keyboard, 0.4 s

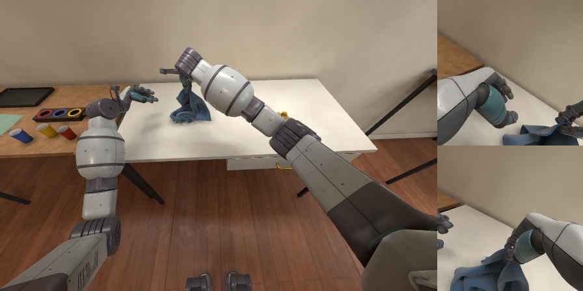R -166 440 710, -16 97 19, -6 -21 98, 0, tips 21 47 154, 30 68 156, 6 63 156. L -342 462 668, 72 47 51, 58 0 -82, 34, tips 21 -31 153, 30 -85 154, 6 -86 155. Base. Camera 747, 0 80 61, 100 0 0

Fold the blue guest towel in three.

L> d54 s16 i4 q5 l4 x1
